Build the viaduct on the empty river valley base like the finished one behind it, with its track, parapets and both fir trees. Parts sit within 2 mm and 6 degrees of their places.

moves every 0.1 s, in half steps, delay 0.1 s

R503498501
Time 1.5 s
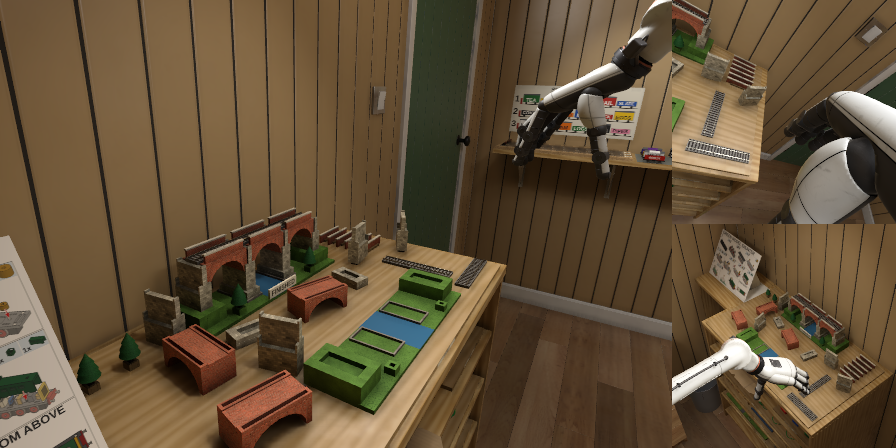C519 R612539459500600500439500579136t521485675i530648677m506649678r482650673l460647646e732467396

B500503500
B501510500
B502519500
B503529500
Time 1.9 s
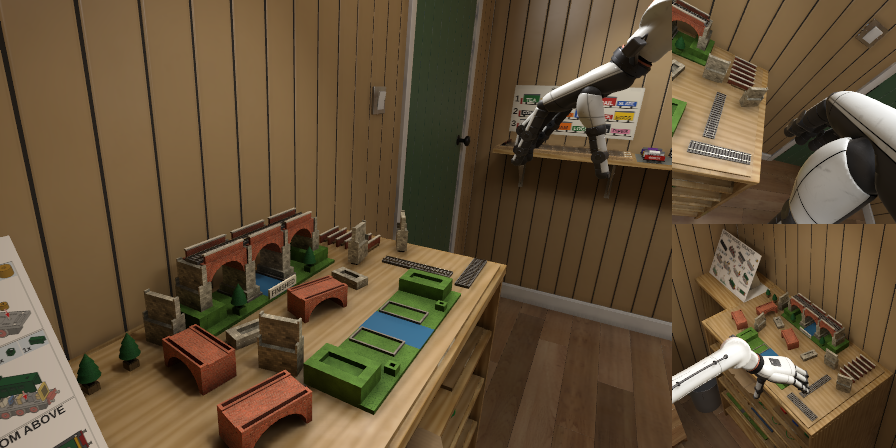C519 R610538458499600500439500579136t521485675i530648677m506649678r482650673l460647646e731467395

B504538500
B505546500
B506552500
R499500498 B506558500
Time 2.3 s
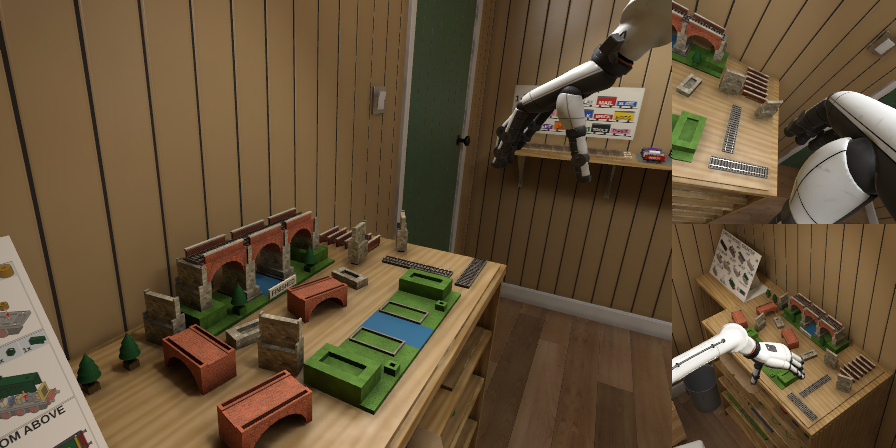C519 R595539448499600500439500579136t521485675i530648677m506649678r482650673l460647646e717467387

B507562500
B507565500
B507567499
B507567499
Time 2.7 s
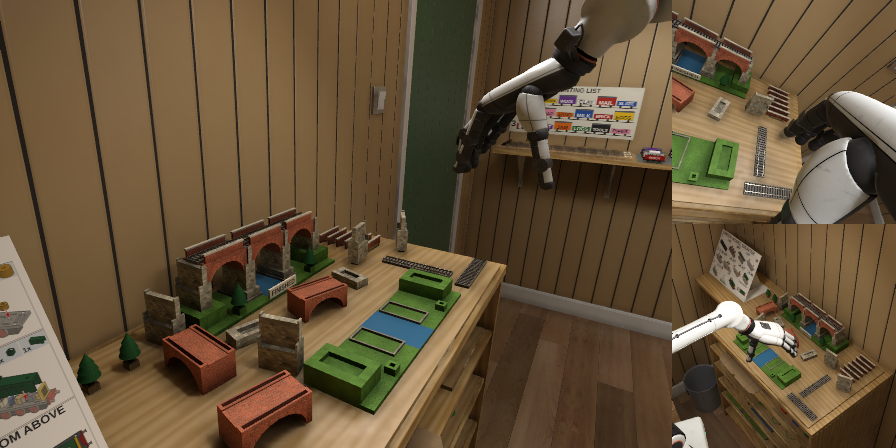C519 R571539434500600500439500579136t521485675i530648677m506649678r482650673l460647646e694467373

B507566500
B507564500
B506559500
B505553500
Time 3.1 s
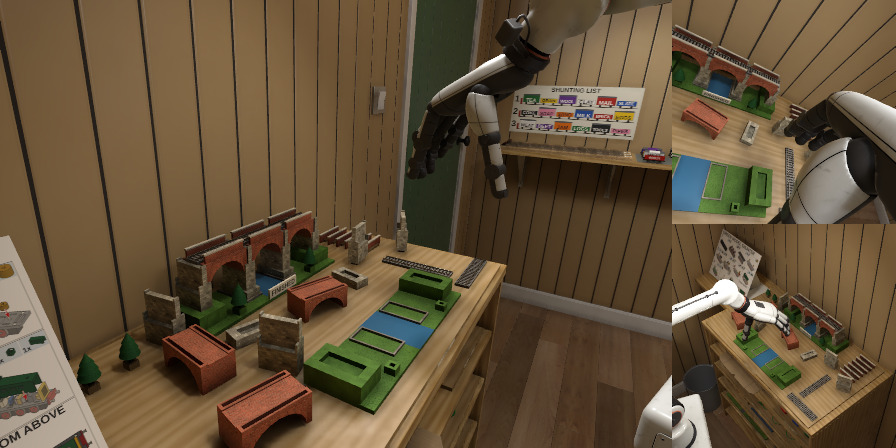C519 R546539419500600500439500580136t521485675i530648677m506649678r482650673l460647646e669467357

B505547500
B504540500
B503532500
B503522500
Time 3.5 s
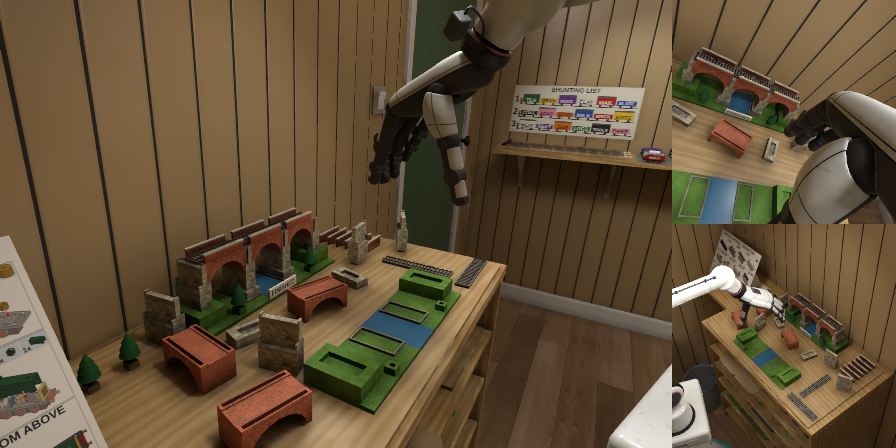C519 R529539408500600500439500580136t521485675i530648677m506649678r482650673l460647646e651467346

B502512500
hold
hold
hold
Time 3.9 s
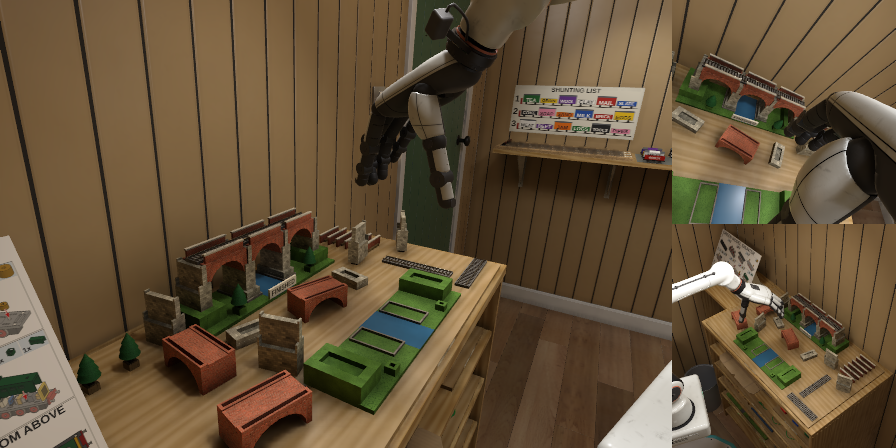C519 R525539406500600500439500580136t521485675i530648677m506649678r482650673l460647646e645467343

R500506500e498506501
R500520500e498522501
R503536501e500536500
R503548501e500542500
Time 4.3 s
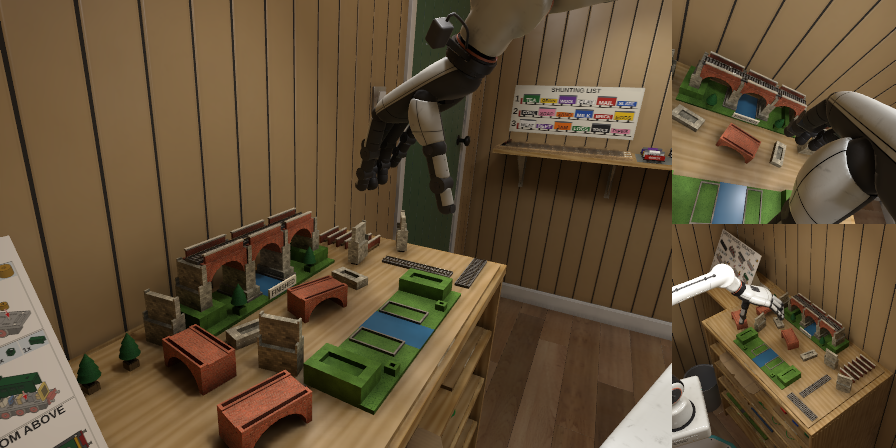C519 R525542406500600500439500580136t521484675i530648677m506649678r482650673l460647646e645469343

R502552499e500542500
R502546499e500540500
R503536501e500540500
R503536501e500540500
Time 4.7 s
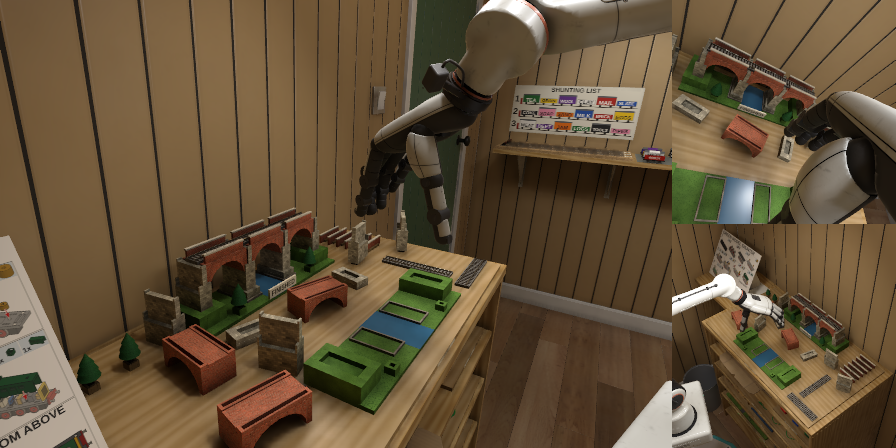C519 R525553406500600500439500580136t521484675i530648677m506649678r482650673l460647646e645478343

R501534502e500540500
R501522502e500536500
hold
hold
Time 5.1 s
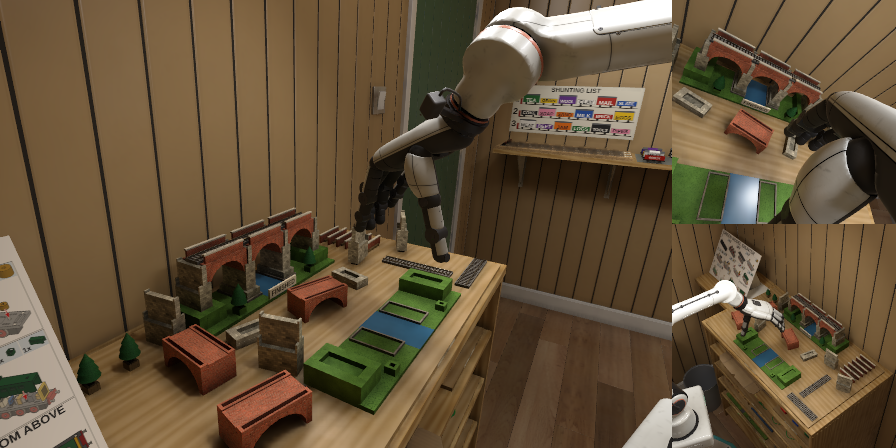C519 R525559406500600500439500580136t521484675i530648677m506649678r482650673l460647646e645487343

R502498499
hold
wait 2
Ri501500500r500491501l500499501
Ri502500500m502500500r500454496l502475509
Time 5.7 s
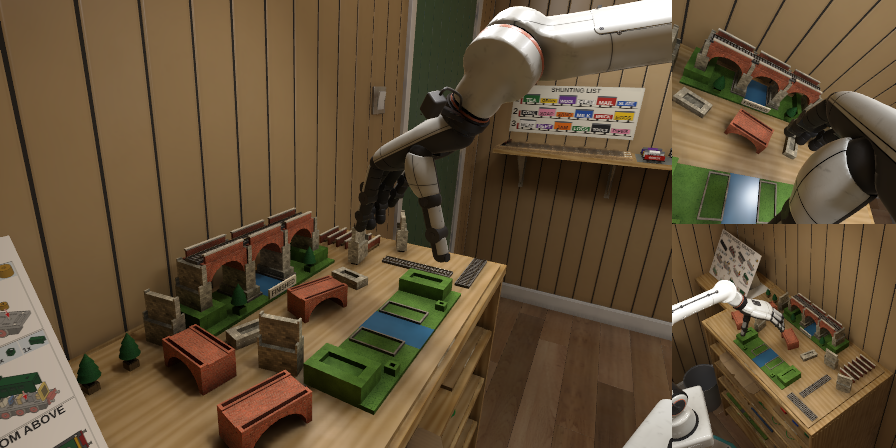C519 R525559406500600500439500580136t521485675i530648677m506649678r482650673l460647646e645487343

Ri503500500m503500500r502414462l507431500
Rr503423433l510412463
Rr503458429l507438435
Ri501500500r502491458l503478441
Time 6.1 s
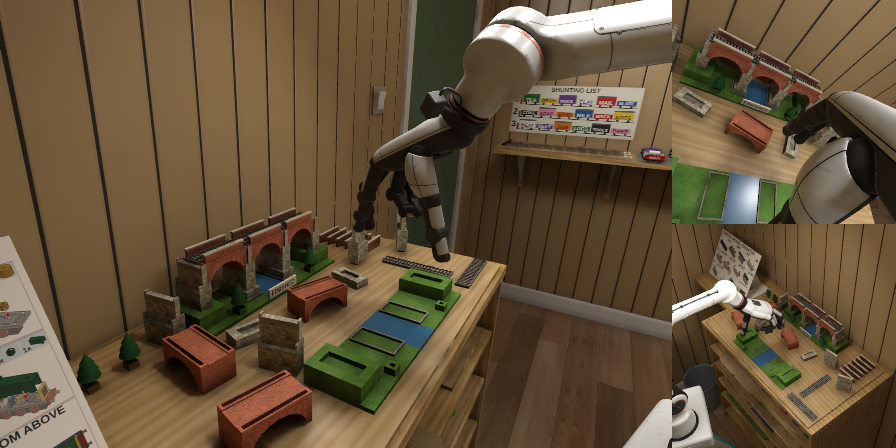C519 R526559406500600500439500580136t521484675i533648677m508649678r484560622l469563630e645487343

Rl500499471
Rr500500497l501500495
R500502504500502500500t500505501i500492501m500495500r500500498l501500497
R498506513500510500500t500510501i500487501m500489500
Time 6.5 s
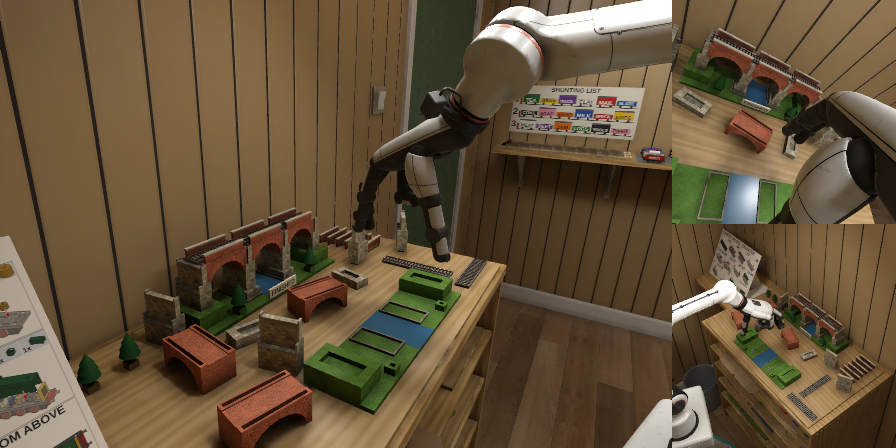C519 R525559406500600500440500580136t521484675i534648677m509649678r486557596l470554588e645487343

R494514526500520500500t500511501i500486500m500488500
R489522541500532500500t500513500i500489500m500488500
R484530556502544499500t500513500i500488500m500488500
R482536564503550501500t500513500i500487500m500488500
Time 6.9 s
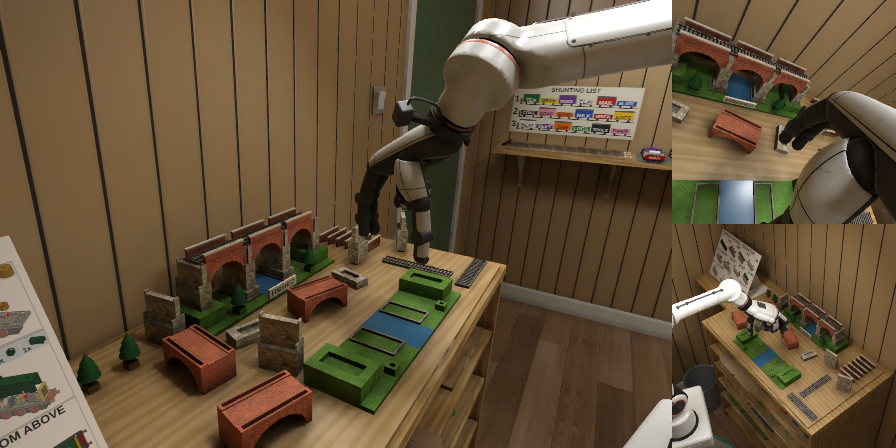C519 R524563413500600500456500590112t522499677i533631678m508634678r486557594l470555585e639487345

R481538567503552501500t500513500i500488500m500488500
R482540568504552500500t500512500i500488500m500488500
R481540567503552498500t500511500i500488500m501488500
R483538566502552499500t500510500i500488500m501488500
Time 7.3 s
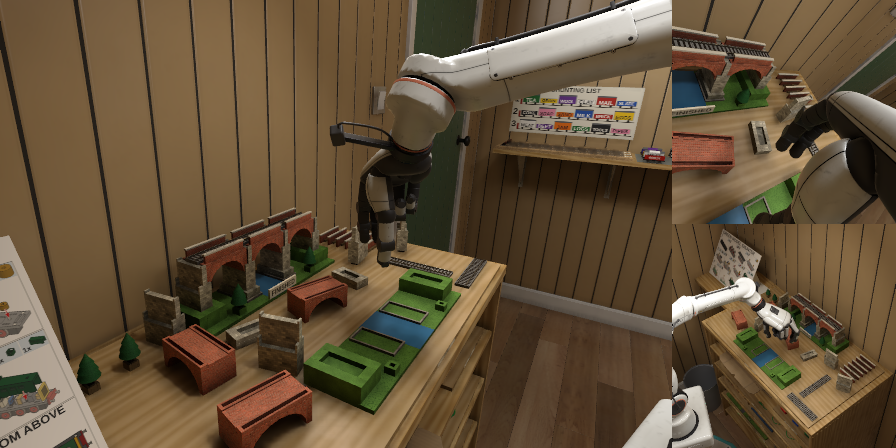C519 R519571428500600501494499600081t522515677i533615678m508619678r486557594l470555585e622487353

R482538568504552500500t500510500i500488500m500488500
R482538568504552500500t500509500i500495500m500488500
R481538567502554499500t500509500i500496500m500495500
R481538567502554499500t500502500m500496500
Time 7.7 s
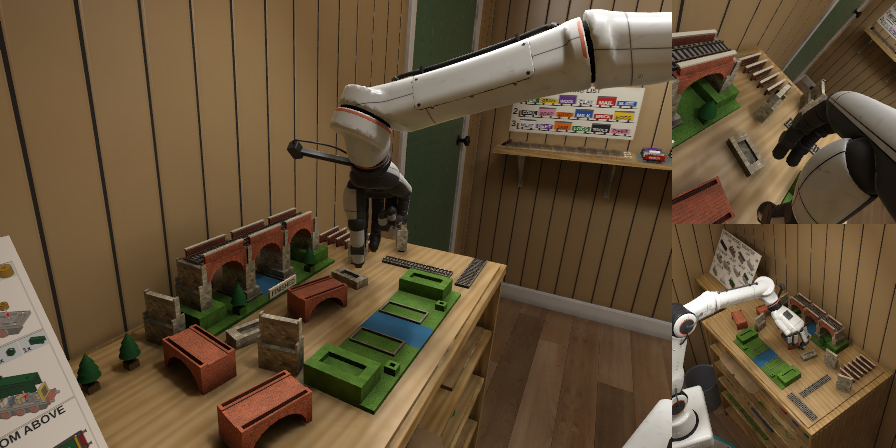C519 R515580443500600501534498594056t522527677i533603678m509604678r486557594l470555585e602493363

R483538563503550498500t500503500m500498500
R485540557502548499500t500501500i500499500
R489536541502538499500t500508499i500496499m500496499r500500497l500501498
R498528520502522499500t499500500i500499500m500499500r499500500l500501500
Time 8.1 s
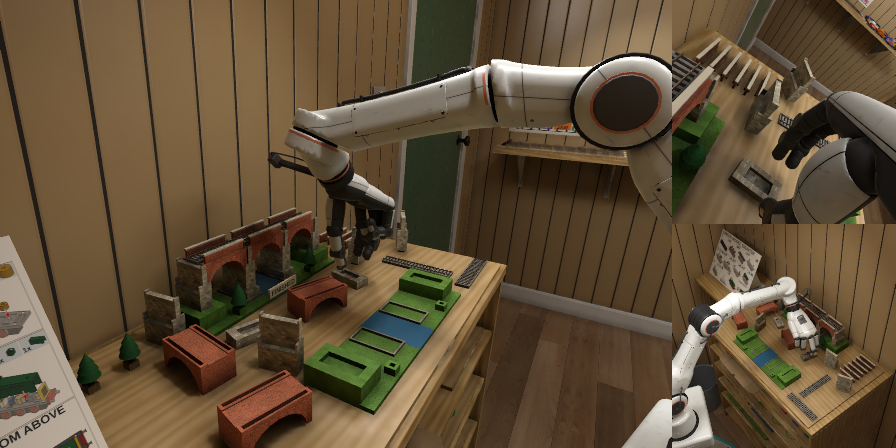C519 R510589456502600502567497574050t522530677i533601678m509601678r486557594l470555585e582507376

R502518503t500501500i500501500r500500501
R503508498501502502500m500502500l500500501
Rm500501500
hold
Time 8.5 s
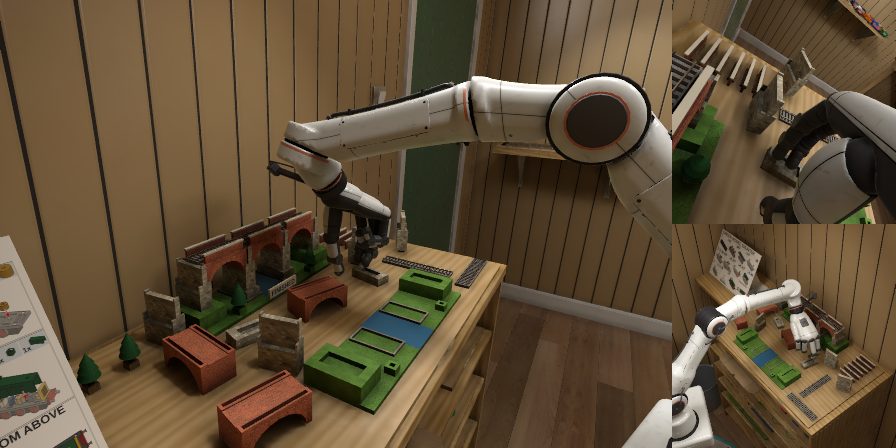C519 R510592457502600502572497569048t521532676i533601678m509601678r486557594l470556585e578512379

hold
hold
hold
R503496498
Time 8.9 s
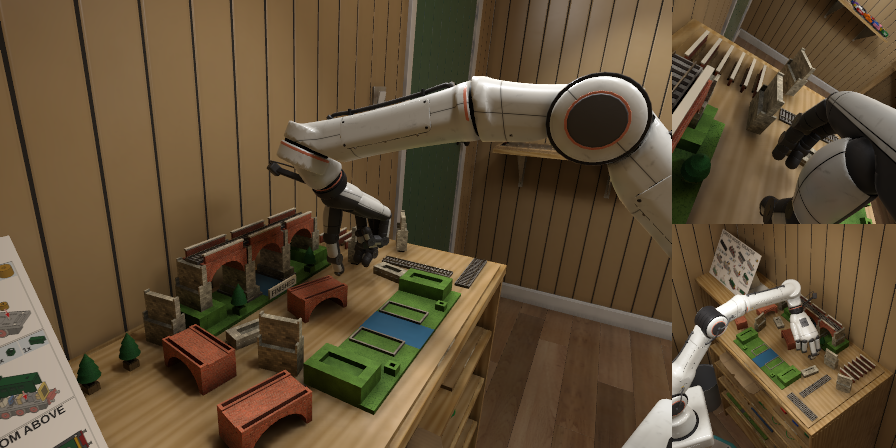C519 R510592457502600502572497569048t521532676i533601678m509601678r486557594l470556585e578512379

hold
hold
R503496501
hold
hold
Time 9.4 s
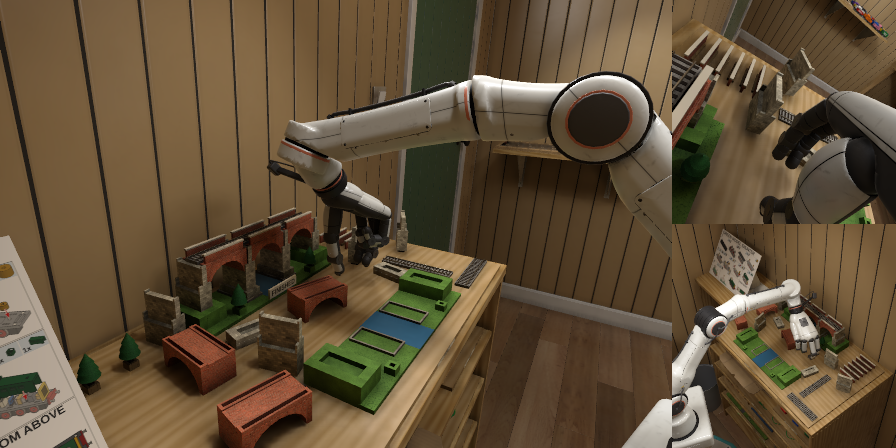C519 R510592457502600502572497570048t521532676i533601678m509601678r486557594l470556585e578511379

R514496504
R528494509
R555488519
R580486525500498500500
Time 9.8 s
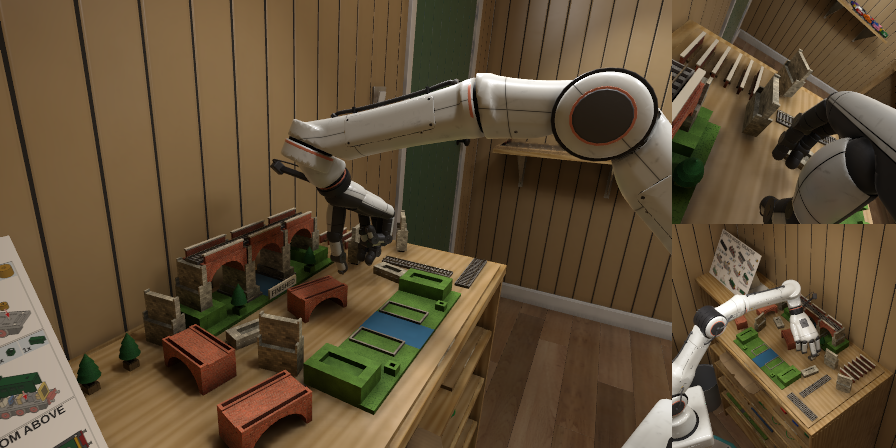C519 R513591458502600502572497570048t521532676i533601678m509601678r486557594l470556585e580510379

R592484530
R586488529
R557504518
R522520506
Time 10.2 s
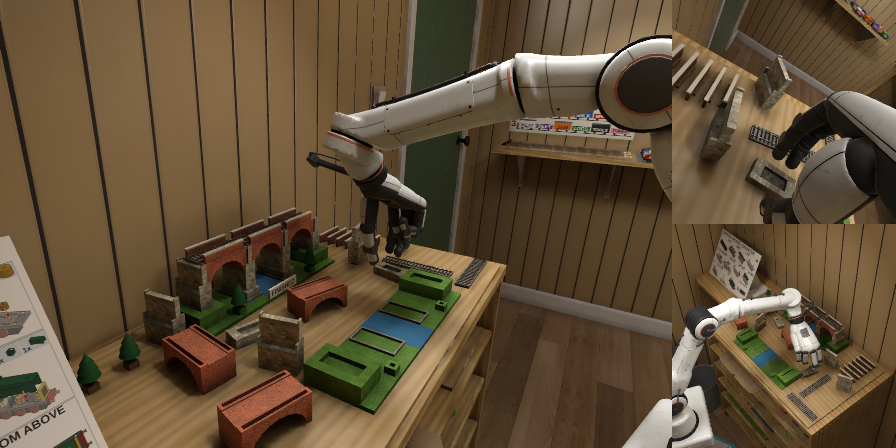C519 R531589464502600502571497570048t521532676i533601678m509601678r486557594l470556585e592501377

R504516500
R502504499
hold
R502498499
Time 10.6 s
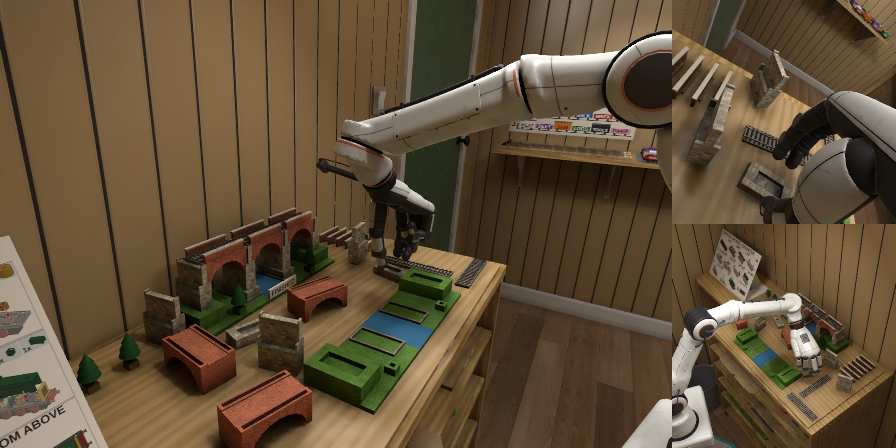C519 R533592465502600502571497570048t521532676i533601678m509601678r486557594l470556585e592501378

R502500499
R502506499
R499514498501502502500
R499522498
R502528499498502501500
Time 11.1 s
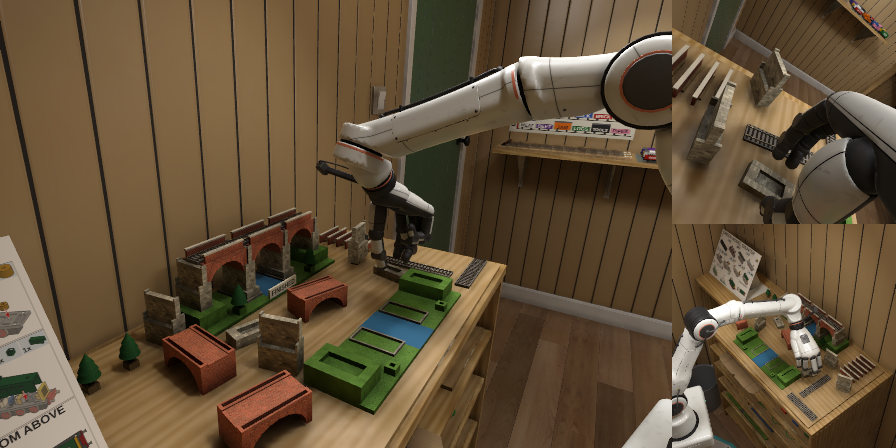C519 R533594465502600502572497570048t521532676i533601678m509601678r486557594l470556585e592501378

R503524498
R502514499
R502504499
hold
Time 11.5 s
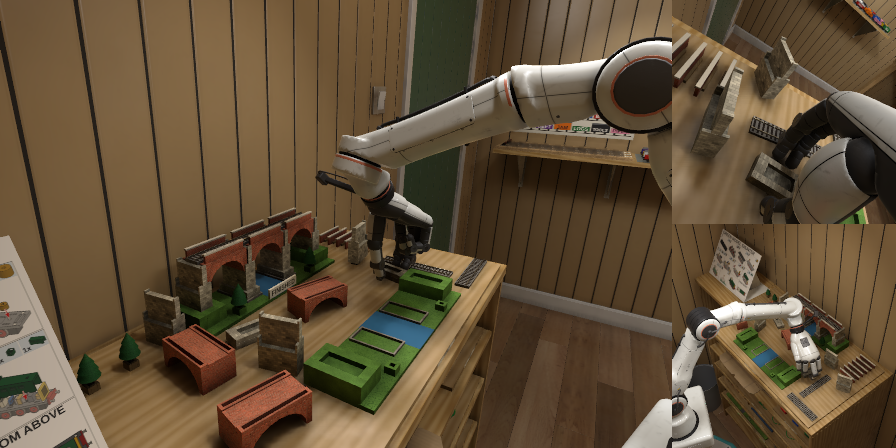C519 R533599465502600502572498569048t521532676i533601678m509601678r486557594l470556585e591503379

hold
hold
Rt500505500i500495500m500495500
hold
Rm500495500
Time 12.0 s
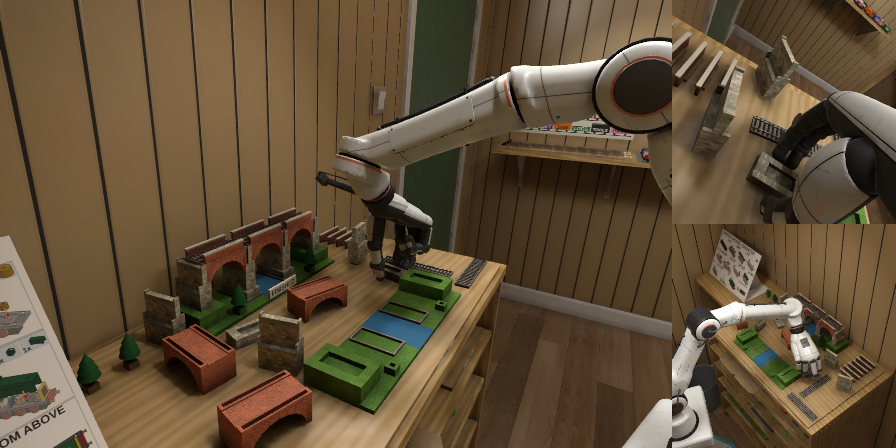C519 R533599465502600502572498569043t522534676i533599678m509599678r486557594l470556585e591503379

Rt500504500i500495500m500495500
Ri500495500m500495500
Rt500503500i500495500m500495500
Rt500499500i501500500m500499500
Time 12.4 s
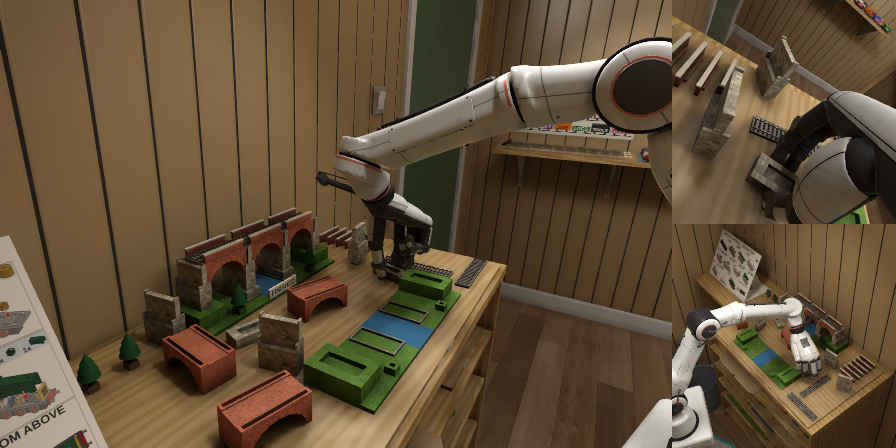C519 R533599465502600502572498569034t522538677i533593678m509593678r486557594l470556585e591503379

Rt500505499i500499499m500499499r500500499l501500499
Rt500510498i499497499m500497498r500500496l501500496
Rt501513497i499494499m500495498
R502494499r500500496l501501496
R502482499i499493498m499494498r500500496l501501496
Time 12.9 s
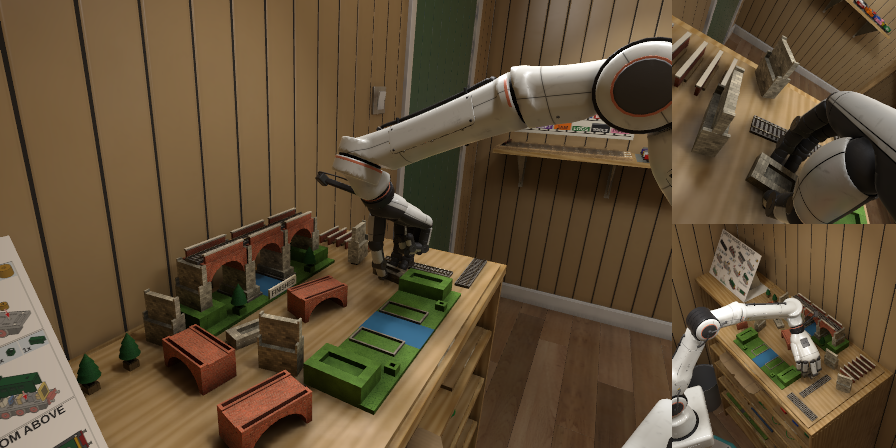C519 R533599465502600502572498569032t522540676i534593678m509593678r486557591l470556581e591503379

R503464501500498500500r500500496
R503440501498494501500r500501496l500501497
R503430482497492502500r500501496l500501497
R503438445497488502500
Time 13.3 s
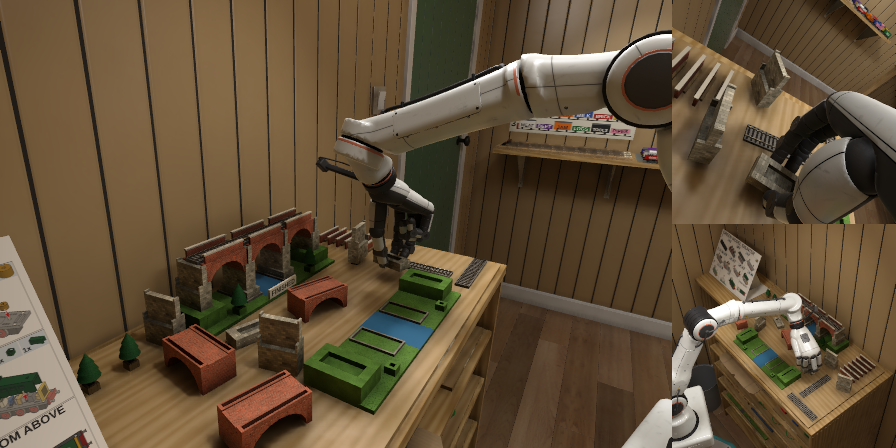C519 R533590465501600501570499571031t522539676i533592678m508592677r486557586l470558577e593501378

R503464413496484500500t501512497i500494499r499501496l500501497
R504494396494486501500
R503514390494488501500r499501497l500501497
R503524390494488501500
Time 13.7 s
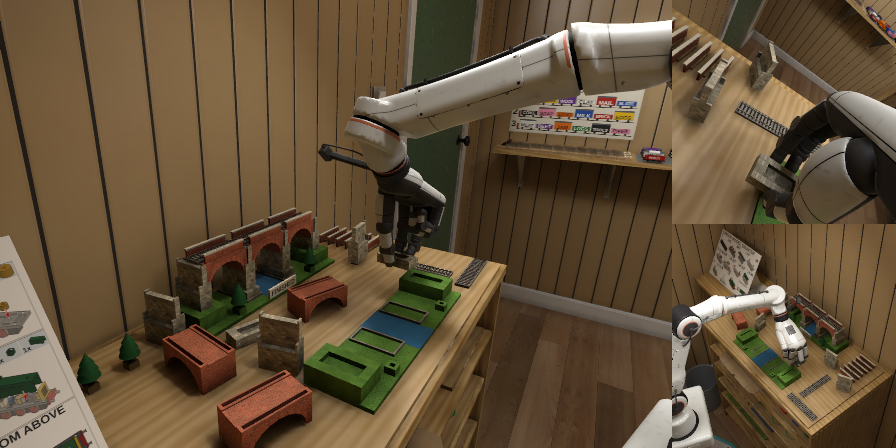C519 R533584445500600498562502578031t522540676i534592678m508592677r486558582l469559574e601494367

R503526397493488500500r500502498
R505526416495490499500
R504526440496494500500
R503524473496496500500r499502499
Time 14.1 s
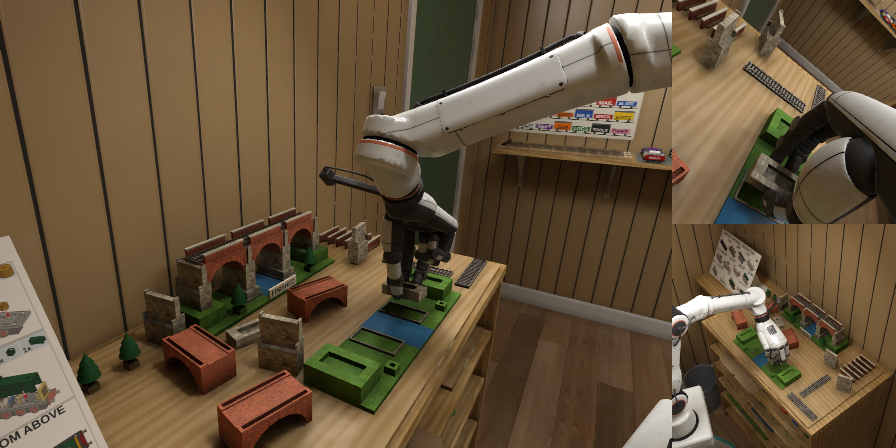C519 R533590424500600495556504583031t522540676i534592678m508592677r486560580l469559572e608490359

R502518496
R501510502
R503502501
hold
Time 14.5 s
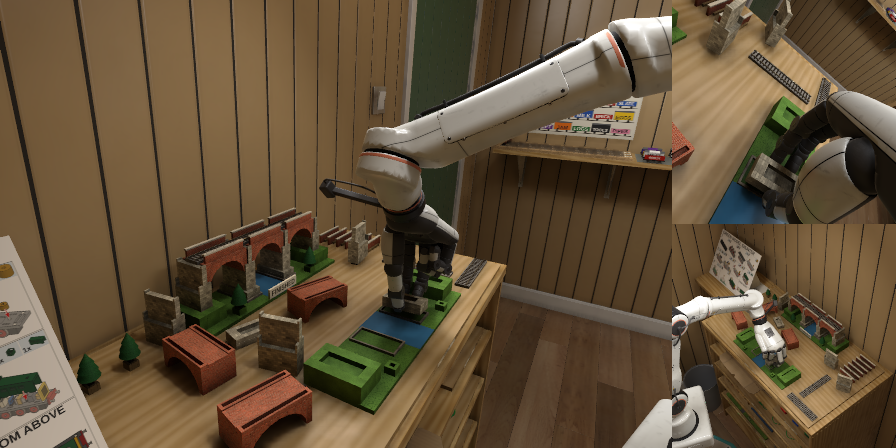C519 R533594422500600494554505584031t522540676i534592678m508592677r485561579l469559572e608490359

hold
R503502501501498502500
R503506501502496503500
R503506501
R501506502
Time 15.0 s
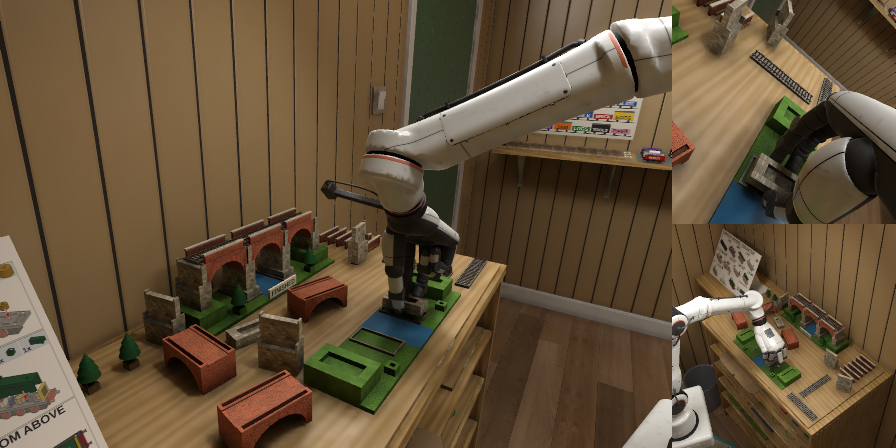C519 R533595423499600494553505584031t522540676i534592678m508592677r485561579l469559572e609490358

R502504503
R502502503
R503500501505500501500
R502502496510500501500
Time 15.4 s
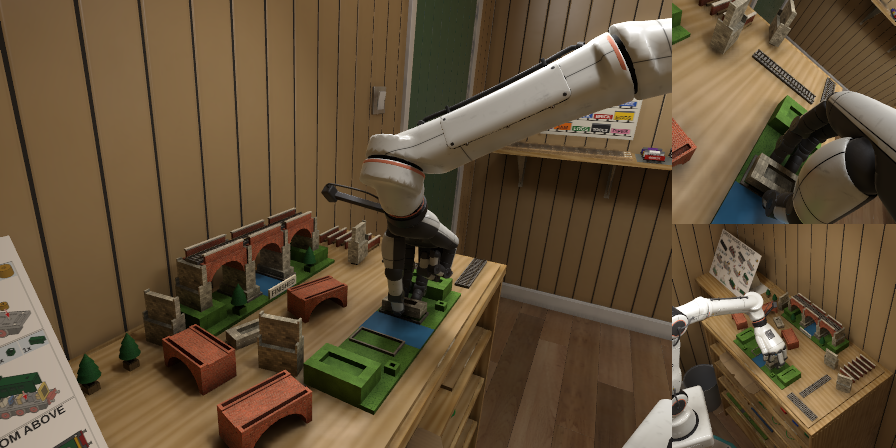C519 R533596423499600494553505585031t522540676i534592678m508592677r485561579l469559572e608490359

R501504495511500498500
R501506495511500498500
R502504496509500499500
hold
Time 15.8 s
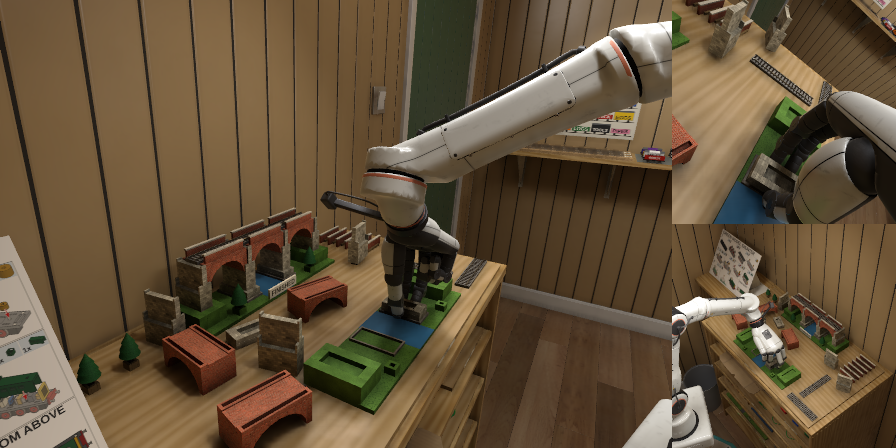C519 R533597423500600502553499585031t521539676i534592678m508592677r485561579l469559572e608490357

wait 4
R503500501
hold
hold
Rt500506499i499497499m500497499
Rt500499500i500499500m500499500l500500501
Ri500501500m500501500l500500501
Rt500499500i500502500m500502500l501500500
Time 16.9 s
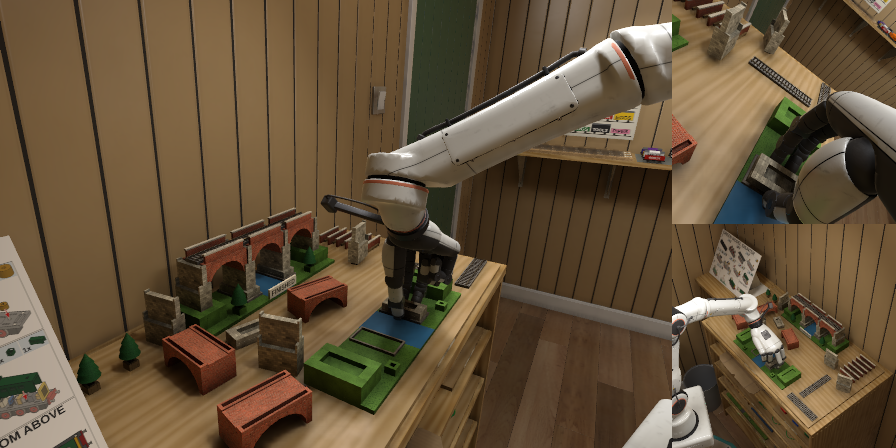C519 R533597423500600504553497585033t521538676i534592678m509592678r485561579l469559572e608490357

Rt500499500i500503500m500503500l501500500
R502500499t500498500i500503500m500503500
Rt500494500i500506500m500505500r501497504l501498503
Rt500494500m500505500r501496505l500498504
Rt500494500r500497509l501497508
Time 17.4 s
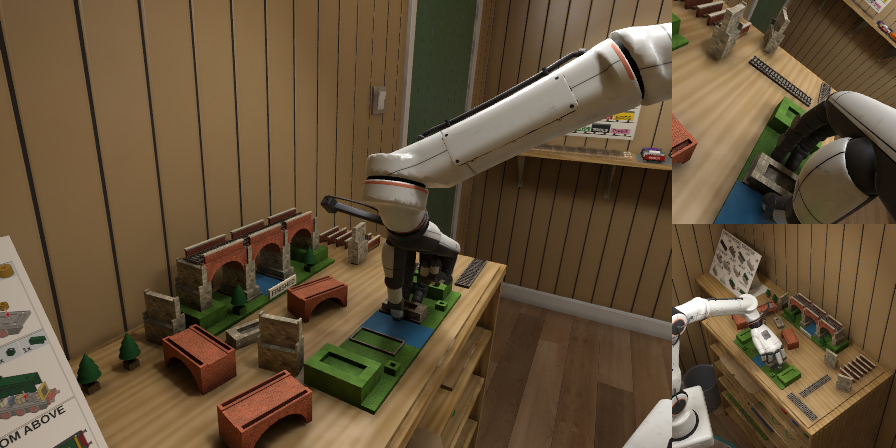C519 R533598423500600504553497585042t521535676i534598678m509597678r486559581l469558574e608490357

Rt500496500r500499505l500499505
R503492501r500500503
R503480501t500498501r500500503l501500502
R503456501500494500500t500502500l501500502
